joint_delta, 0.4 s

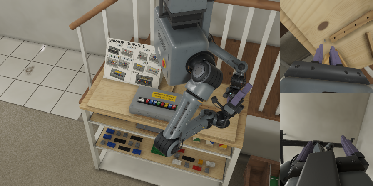R joints -43 23 -21 131 44 72 143, 240 -246 580, 38 0 92, 73 61 -30, 94. L joints 37 16 -69 70 -70 -44 141, 396 66 99, -4 -3 -100, -26 97 -2, 24. Torso joints 715. Base. Camera -412 -1139 1625, 13 68 -72, 98 -21 -3

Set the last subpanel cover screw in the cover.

R501500500499500501501500 L505465455404608509407500 B500500500
